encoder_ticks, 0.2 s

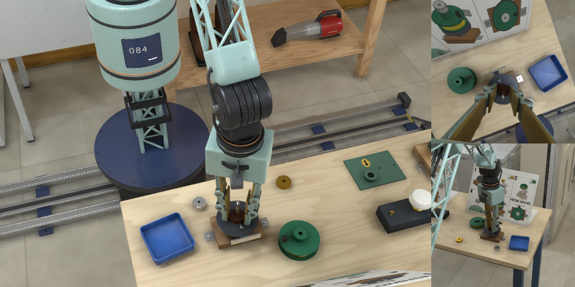R joints -6 47 91 0 42 -145, 880 83 77, 0 0 -100, -50 -87 0, 37. Torso joints 161. Camera 1510 -137 1052, -64 18 -75, 28 96 -1
1984,2586,3083,2047,2524,403,37,161

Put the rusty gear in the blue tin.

1984,2575,3081,2047,2537,403,27,161
